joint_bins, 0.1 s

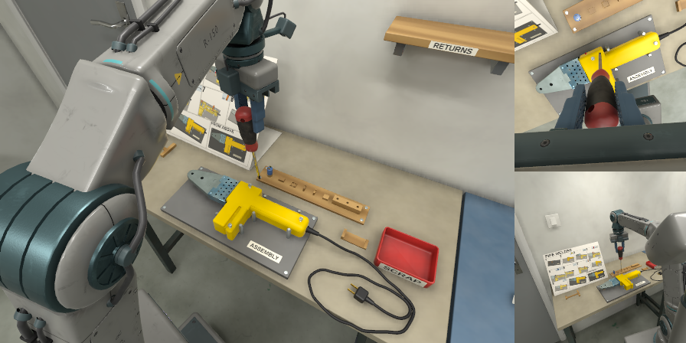R joints 11 12 33 71 -10 99 -153, 492 105 244, 1 -5 -100, -12 -99 5, 33. Torso joints 253. Camera 192 -193 567, 49 46 -74, 67 -74 -3

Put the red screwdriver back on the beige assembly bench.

123 132 124 125 115 127 142 70 128
